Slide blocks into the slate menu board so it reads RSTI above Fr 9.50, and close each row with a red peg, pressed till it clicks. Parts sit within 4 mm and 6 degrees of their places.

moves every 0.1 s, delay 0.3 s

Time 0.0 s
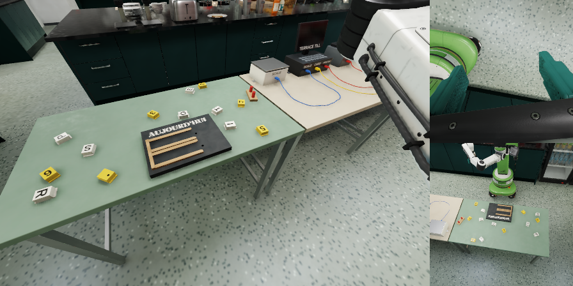C547 R631555284499599510563493577094e561510318 E471547

hold
B503503500
B509511502
B517520503
B525528504
B530535505
B533539505
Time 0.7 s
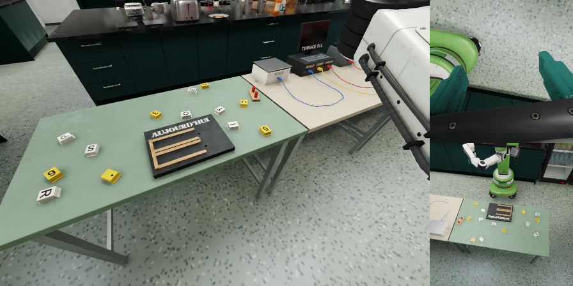C547 R631555284499599510563493577094e563511318 E471547

B534539506
B533537506
B528532504
B521525503
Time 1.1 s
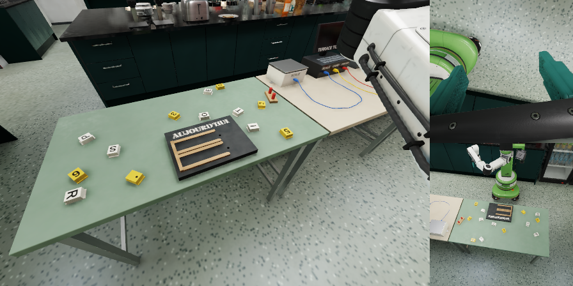C547 R631555284499599510563493577094e564510318 E471547

B514516503
hold
hold
hold
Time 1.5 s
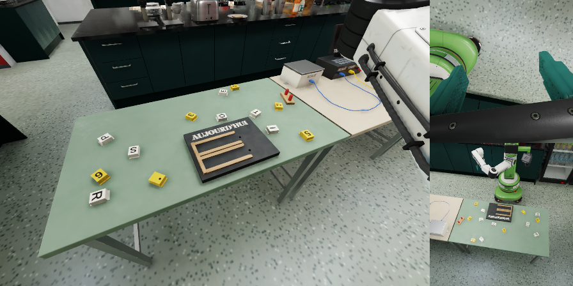C547 R631555284499599510563493577094e561510318 E471547

hold
hold
hold
hold
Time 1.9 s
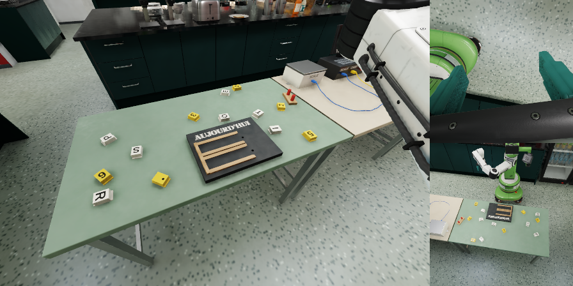C547 R631555284499599510563493577094e561510318 E471547

hold
R499499502500499499500
R497499503
R496499504499499498500
R496499505499498497500
R495499507499497497500e488509502
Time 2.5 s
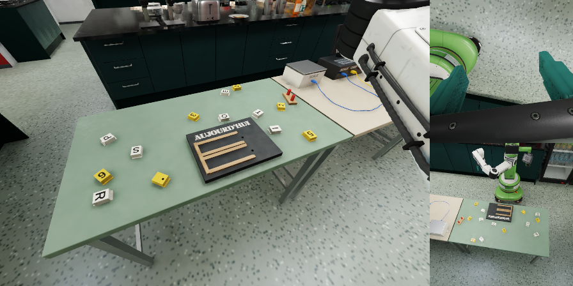C547 R630555285500599510563492578094e559511318 E471547

R494499508499497496500e487511501
R493499509499497496500e484510501
R492498510500496495500e481511501
R491497511500495495500e480513501
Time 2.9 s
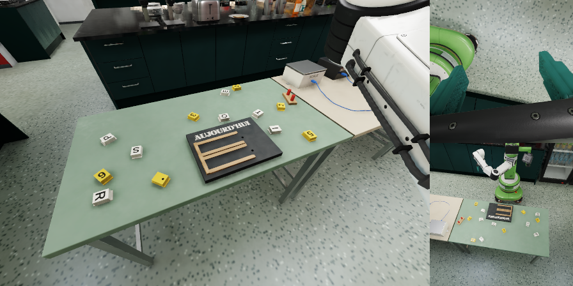C547 R629554287503600509560491580094e554514319 E471547

R489497513499495494500
R488496514499495493500
R487496515500494493500e473514497
R485495516500493492500e472516495
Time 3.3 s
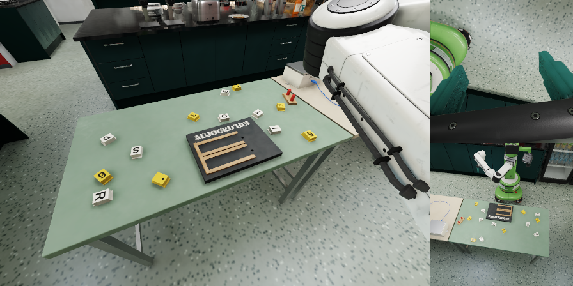C547 R625554292510599509554487583094e545519319 E471547

R483494517500492492500e470518494
R480494518501491491500e467520492
R479493519502491490500
R476492520502490490500e463521487
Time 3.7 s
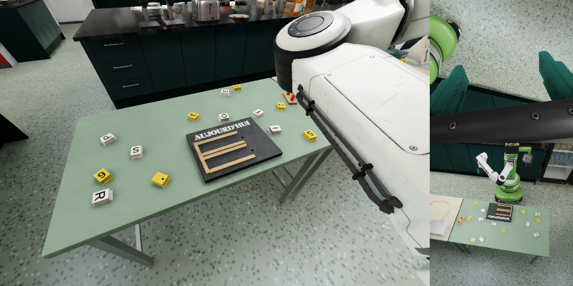C547 R619551299521597509544482588094e533526317 E471547

R473492521502489490500e466524485
R470491521503488489500e464524481
R467490521504487489500e463523478
R464489521505486489500e463524475
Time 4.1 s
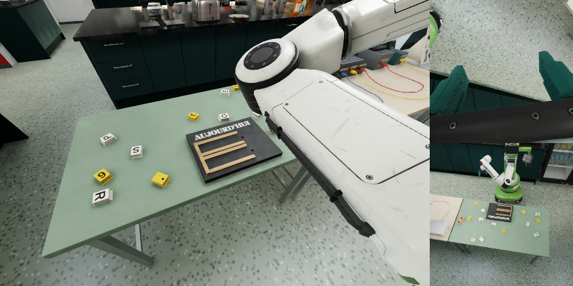C547 R609549307533593515528475593094e518535312 E471547

R460489521505485489500e464527472
R456488520506483488500e464526467
R452488518507482488500e467528464
R447488515507481489500e469528461
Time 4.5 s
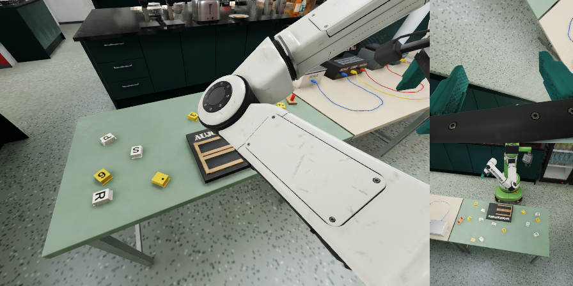C547 R595544316544585528505466594094e502546301 E471547

R443488513508480489500e471527457
R438488510509479490500e474529454
R433489508510477491500e478530452
R427491507511475492500e483530450
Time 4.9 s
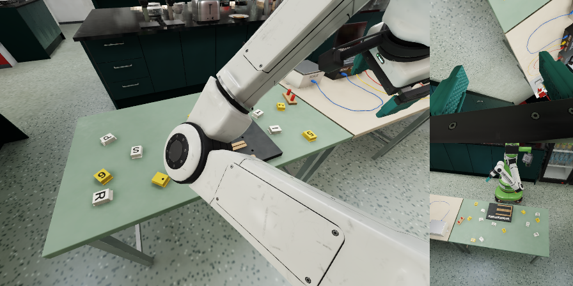C547 R570539324547572552469458586094e488558285 E471547

R419495508511473495500e488531448
R408502509510471499500e494532447
R395512509507468503500e499533448
R386523507503466506500e505532453
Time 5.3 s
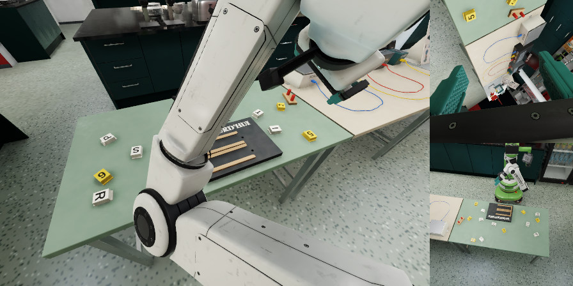C547 R543535327535558573441453565094e481571263 E471547

R386531502499467509500e509528461
R392537497495470510500e511523471
R399540492492471509500e511519480
R406542487490472508500e512516488
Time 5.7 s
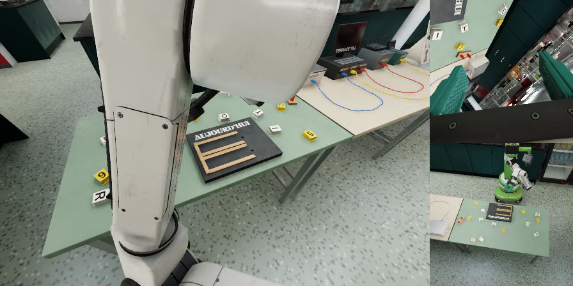C547 R498542330494552585421445528094e483585243 E471547

R413542482489472506500e511513494
R419541479489471504500e510510500
R426538477490471503500e509508506
R433535476490471503500e508507510
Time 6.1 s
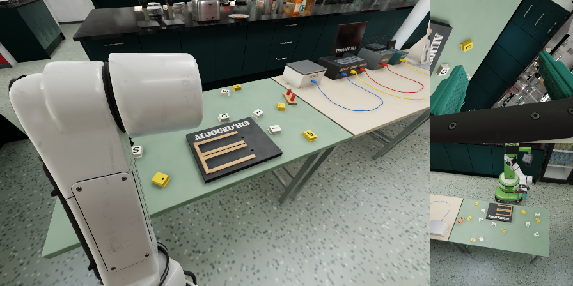C547 R452561325452559565422437500094e487592237 E471547

R440533474491471503500e507505514
R446531473493471502500e507504517
R453528472494471502500e507503519
R459524470494471503500e507501521
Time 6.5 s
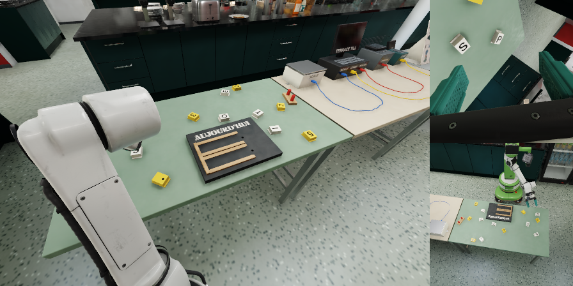C547 R425575316431564535428434480094e491595240 E471547

R463518468496470505500e506499523
R466507465502468505500e504496525
R471493466510468505500e501491526
R477479472519471505500e497487525
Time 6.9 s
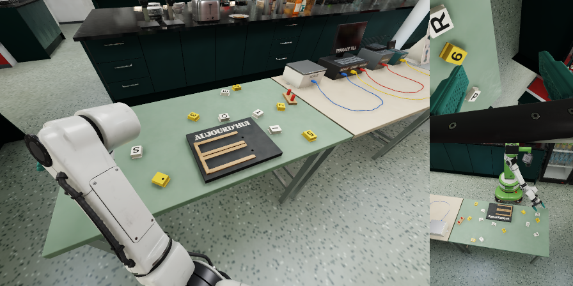C547 R403587300422562493447428455094e493596248 E471547

R482469479526475506500e495484523
R486466484530478505500e494483521
R489466486531480504500e494482520
R492469486532481503500e494482519
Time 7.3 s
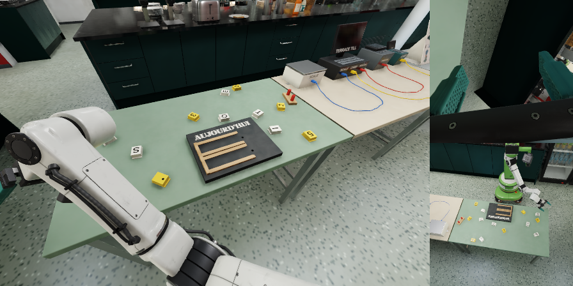C547 R393582288425561475474438426094e493591258 E471547

R494473487533481502500e495482519
R495479488532482500500e497483519
R497484489531482499500e498483518
R498488490531482498500e500484518
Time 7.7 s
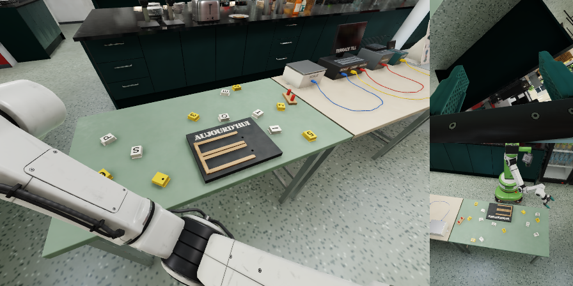C547 R389569281428568484503479402094e490584266 E471547

R499492492530483497500e500484518
R501496494529484495500e501485517
R503500496529484494500e502485517
R504503498528484493500e504486517
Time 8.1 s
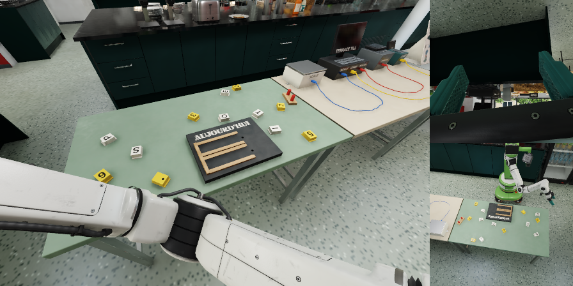C547 R387563276433574500532529410094e490576273 E471547

R505507501526485492500e505487516
R506509503525486492500e505487516
R507511505525487491500e506487516
R508512507524487490500e506488515
